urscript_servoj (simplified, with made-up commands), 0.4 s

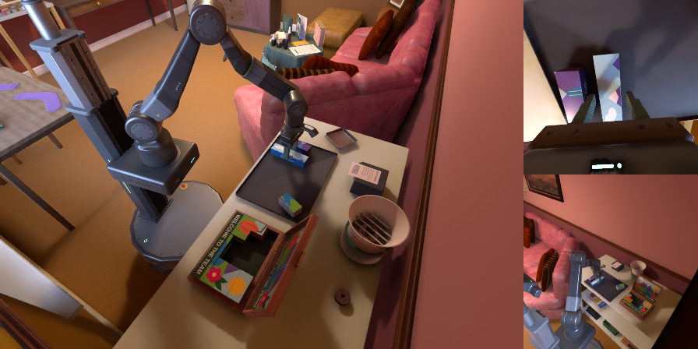R joints -25 48 78 0 54 39, 585 174 44, 0 0 -100, -24 -97 0, 56. Torso joints 364. Base. Camera 722 -572 768, -22 62 -76, 94 33 0
servoj([-0.4394, 0.8367, 1.3609, -0.0028, 0.9455, 0.6815])
rq_move(125)
set_torso([0.364])
set_base([0.000, 0.000, 0.0000])

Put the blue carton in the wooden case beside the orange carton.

servoj([-0.4374, 0.8384, 1.3623, 0.0063, 0.9396, 0.6742])
rq_move(132)
